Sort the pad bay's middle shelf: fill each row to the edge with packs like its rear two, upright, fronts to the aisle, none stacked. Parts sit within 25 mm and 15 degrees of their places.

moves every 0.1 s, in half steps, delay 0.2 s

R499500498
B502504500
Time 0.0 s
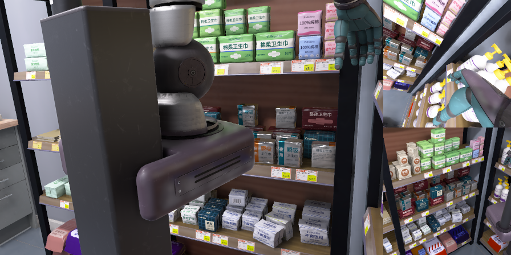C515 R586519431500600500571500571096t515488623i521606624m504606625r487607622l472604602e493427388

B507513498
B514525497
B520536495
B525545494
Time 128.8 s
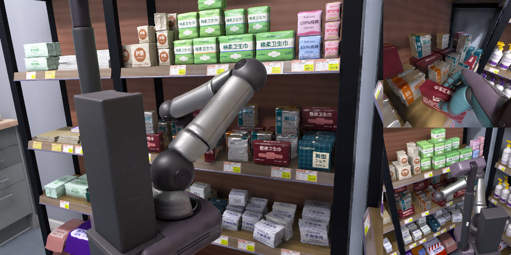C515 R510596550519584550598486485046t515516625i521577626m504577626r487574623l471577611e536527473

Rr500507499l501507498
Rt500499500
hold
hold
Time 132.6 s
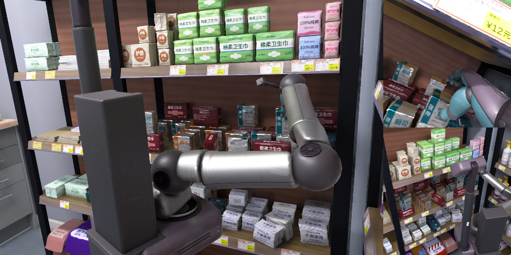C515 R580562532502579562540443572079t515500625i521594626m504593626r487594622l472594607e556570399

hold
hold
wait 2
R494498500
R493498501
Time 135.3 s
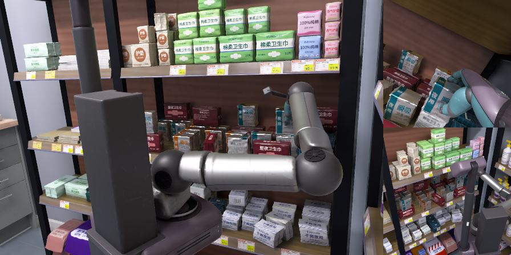C515 R582574535496584554538452579046t515515625i521577626m504575626r488576622l473576609e558573403

Rt500502500i500499500r500497500l500496500
Rt500507499i500496499m500497499r500494500l500494500
Rt501512498i500494499m500496499r500494500l500494500
R497498500t501514498i500492499m500495499
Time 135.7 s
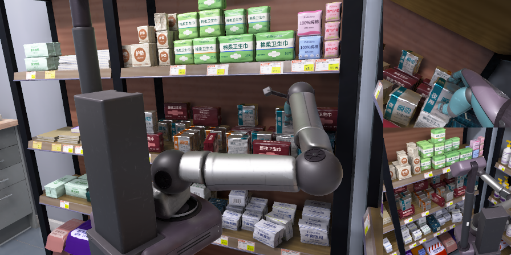C515 R582574535496584554538452579044t515516625i521575626m504574626r487572622l473573609e558573403

R497492500t501513498r500497500l500498500
R497484500t500510498r500497500l500498500
R497472500t500507499m500497500r500496500l500497500
R497466500t500505499i500497500
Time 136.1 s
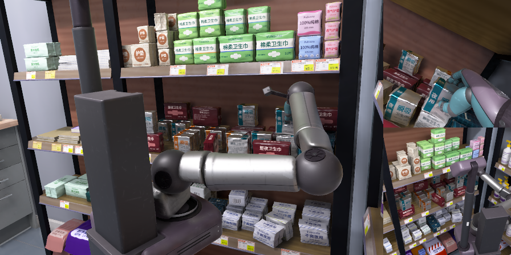C515 R582573536496584554538452579034t515521624i521570625m504570625r487568622l473569609e558572403

R497466500t500504500i500498500m500498500
R497472500t500504500r500497499l500499500
R497482500t500504500l500499500
R499490498
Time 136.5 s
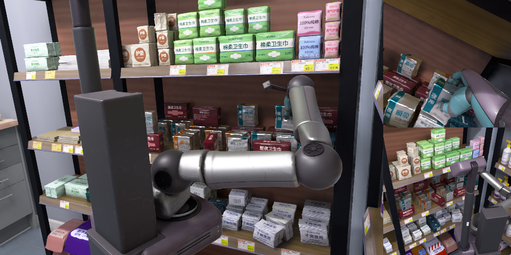C515 R582568536496584554538452579036t515519625i521570625m504569625r487566622l473567609e558569404

Rl500499500
Rt500505499r500498500
hold
hold
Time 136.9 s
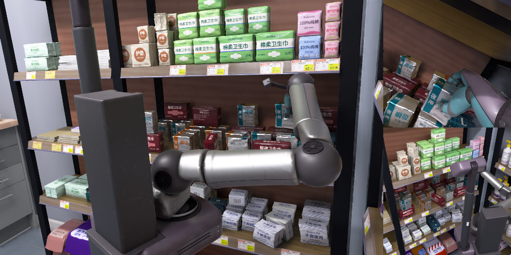C515 R582567536496584554538452579037t515518625i521570625m504569625r487566622l473566609e558569404

R496498501i500499500
R485496505
R474496512e502494509
R453496522501498502500
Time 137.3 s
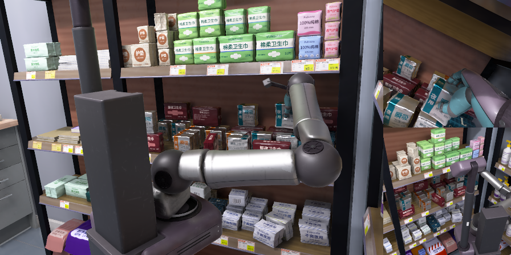C515 R581566536496584554538452579038t515517625i521571625m504569625r487565622l473566609e558568405

R434496533503496503500
R410498543503496503500e501466523
R394498552503494503500e502460530
R385500557503494503500e501454538
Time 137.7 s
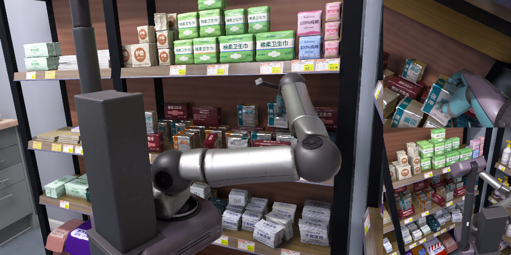C515 R572566541494584554538451579038t515517625i521571626m504569625r487565622l473566609e559565407

R381502561505494503500e502454546
R381500561505494503500e500450552
R379500559504492505500e501454560
R379500559504492505500e502460570
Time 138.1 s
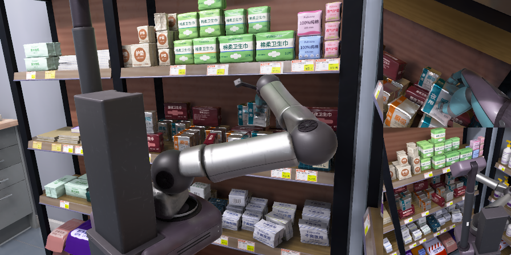C515 R553566552491582556536450579038t515517625i521571626m504569625r487565622l473566609e559557414

R378500558504492505500e501466578
R379498559504494505500e502472585
R378496558504494505500e500476592
R381496558e497480600
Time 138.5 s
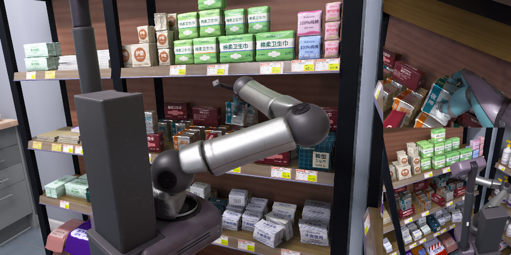C515 R533567562486581557534450580038t515517625i521571626m504569625r487565622l473566609e559551426

R378494558503496503500e492482604
R378496558503496503500e486484610
R380496556503496503500e479486613
R381496558504498502500e473486616
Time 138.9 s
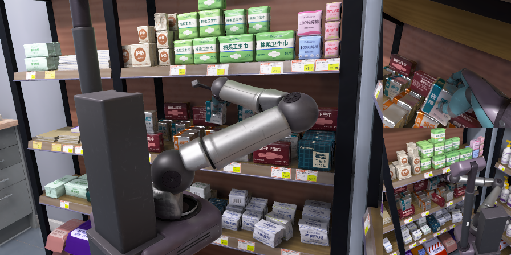C515 R512566573483580558533449580038t515517625i521571626m504569625r487565622l473566609e559548444

R381496558504498502500e464488618
R380498556e457488619
R380502556
R383510554503500500500
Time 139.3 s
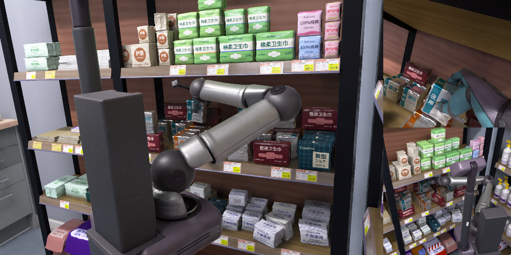C515 R492566583481579559532448579038t515517625i521571626m504569625r487565622l473566609e554545464

R390520550503502497500
R406532541502502496500
R425544533502504493500
R449562520501504492500e461520562
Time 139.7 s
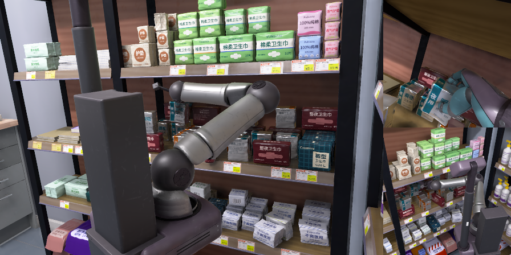C515 R474569593483578560532447579038t515517625i521571626m504569625r487565622l473566609e544544482

R466576513499506490500e472530553
R483582504498506489500e483534541
R493580501498504489500
R502568499499504490500
